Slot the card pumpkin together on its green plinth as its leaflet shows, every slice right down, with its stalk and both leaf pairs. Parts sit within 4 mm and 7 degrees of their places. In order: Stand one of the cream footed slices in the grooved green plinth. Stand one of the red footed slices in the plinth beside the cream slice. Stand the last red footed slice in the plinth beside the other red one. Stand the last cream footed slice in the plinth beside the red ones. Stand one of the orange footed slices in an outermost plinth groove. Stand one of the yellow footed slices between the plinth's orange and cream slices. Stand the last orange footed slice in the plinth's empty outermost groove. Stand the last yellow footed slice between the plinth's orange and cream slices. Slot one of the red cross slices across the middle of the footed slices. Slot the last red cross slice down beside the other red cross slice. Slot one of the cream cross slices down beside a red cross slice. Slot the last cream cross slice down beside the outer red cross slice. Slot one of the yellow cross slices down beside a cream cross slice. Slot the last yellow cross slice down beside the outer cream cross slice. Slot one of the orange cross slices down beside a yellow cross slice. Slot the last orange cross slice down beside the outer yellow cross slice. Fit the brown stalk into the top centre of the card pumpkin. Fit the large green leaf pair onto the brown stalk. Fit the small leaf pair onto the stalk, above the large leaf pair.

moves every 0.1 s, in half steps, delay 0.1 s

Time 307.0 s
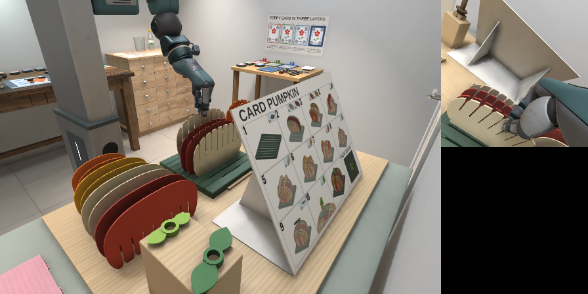C528 R490560411503600497567496426000t515539625i517551625m507544567e453422446

hold
R496504497
R493508495500502500500
R493510495
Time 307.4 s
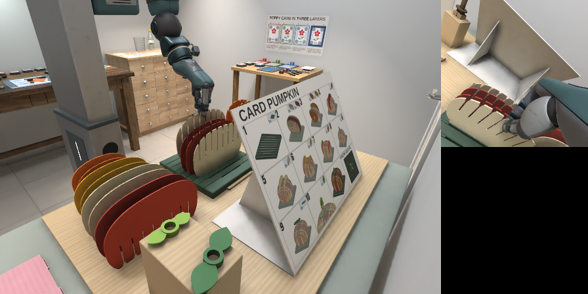C528 R490560411503600497567496425000t515539625i517551625m507544567e453423446

R494512497
R496512497
R498510498
R500508500
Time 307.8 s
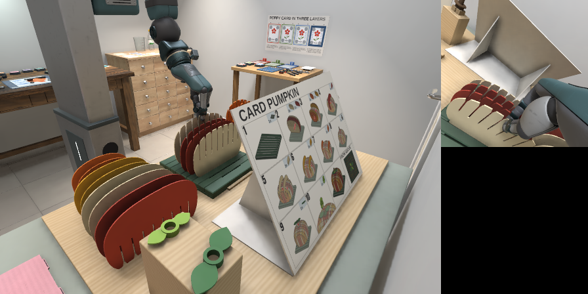C528 R489563410503600497566496425000t515539625i517551625m507544567e453425444

hold
R503502504
R507500507500498500500
R509500509
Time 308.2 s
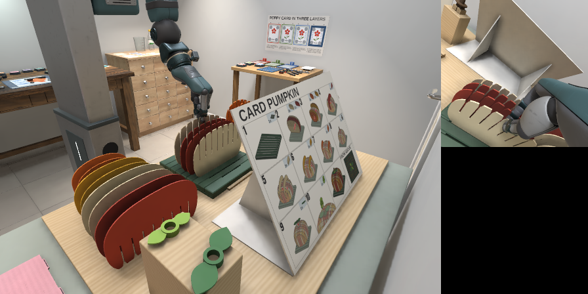C528 R489564411503600497566496425000t515539625i517551625m507544567e453426444

R509500509498498500500
R505504507498498500500
R502506502
R498506500
